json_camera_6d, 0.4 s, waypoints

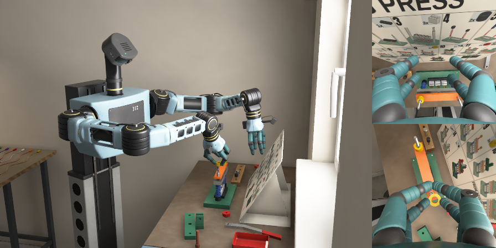R 136 143 1735, 28 69 67, 87 12 -49, 0, tips 19 -8 127, 19 4 125, -19 18 130, -19 -15 130. L 302 103 1774, 18 96 21, -29 25 -92, 51, tips 19 34 131, 19 -34 131, -19 -34 131, -19 33 131. Base. Camera 1581, -2 -96 -26
{"right": {"position": [0.136, 0.143, 1.735], "rotation": [0.417, -0.712, 0.565, 0.865, 0.121, -0.487], "gripper": 0.000, "thumb": [0.019, -0.008, 0.127], "index": [0.019, 0.004, 0.125], "middle": [-0.019, 0.018, 0.130], "ring": [-0.019, -0.015, 0.130]}, "left": {"position": [0.302, 0.103, 1.774], "rotation": [0.939, -0.102, -0.328, -0.294, 0.254, -0.921], "gripper": 0.051, "thumb": [0.019, 0.034, 0.131], "index": [0.019, -0.034, 0.131], "middle": [-0.019, -0.034, 0.131], "ring": [-0.019, 0.033, 0.131]}, "base": [0.000, 0.000, 0.000]}

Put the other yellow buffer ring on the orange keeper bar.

{"right": {"position": [0.136, 0.143, 1.741], "rotation": [0.414, -0.715, 0.563, 0.865, 0.117, -0.488], "gripper": 0.009, "thumb": [0.019, -0.012, 0.128], "index": [0.019, 0.008, 0.127], "middle": [-0.019, 0.008, 0.127], "ring": [-0.019, -0.005, 0.126]}, "left": {"position": [0.302, 0.103, 1.774], "rotation": [0.939, -0.102, -0.328, -0.294, 0.254, -0.921], "gripper": 0.051, "thumb": [0.019, 0.033, 0.131], "index": [0.019, -0.034, 0.131], "middle": [-0.019, -0.033, 0.130], "ring": [-0.019, 0.033, 0.131]}, "base": [0.000, 0.000, 0.000]}
